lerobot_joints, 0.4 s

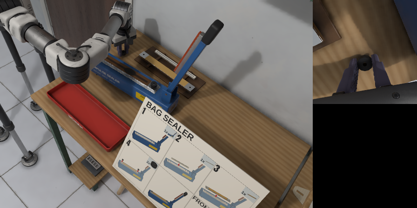R joints 13 87 -96 121 -96 86 -51, 515 307 828, 0 0 -100, -34 -94 0, 25. Torso joints 621. Base. Camera 1092 -437 1725, -26 53 -81, 83 55 9
{"j1.pos": 12.7, "j2.pos": 87.1, "j3.pos": -96.4, "j4.pos": 121.3, "j5.pos": -96.0, "j6.pos": 85.8, "j7.pos": -51.4, "grip.pos": 22, "t1.pos": 621.3, "forward.pos": 0.0, "left.pos": 0.0, "turn_left.pos": 0.0}

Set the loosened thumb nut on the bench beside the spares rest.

{"j1.pos": 12.7, "j2.pos": 86.2, "j3.pos": -98.2, "j4.pos": 120.9, "j5.pos": -97.7, "j6.pos": 84.7, "j7.pos": -51.6, "grip.pos": 0, "t1.pos": 621.3, "forward.pos": 0.1, "left.pos": -0.1, "turn_left.pos": 0.0}
